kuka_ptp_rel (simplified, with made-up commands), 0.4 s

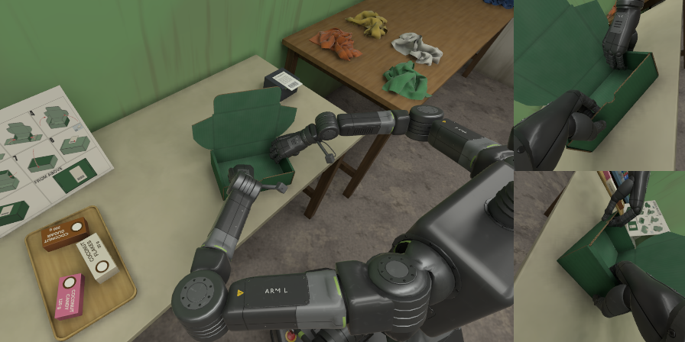R joints 71 25 -86 83 66 -41 -23, 551 0 805, 34 -6 -94, 20 98 1, 4, tips 14 40 122, 22 59 124, 4 59 123, -13 59 121, -28 62 109. L joints 66 59 -81 109 53 -41 29, 494 195 833, 9 -6 -99, -84 53 -11, 0, tips 17 -45 123, 21 -58 125, 3 -53 125, -12 -49 121, -28 -52 110. Torso joints 272. Base. Camera 62 534 1644, 46 -40 -79, -55 -83 10

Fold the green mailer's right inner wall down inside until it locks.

R: PTP_REL {A1 -1.38, A2 1.32, A3 -0.16, A4 4.30, A5 -11.62, A6 1.09, A7 7.39}
R: GRIP(0.5)
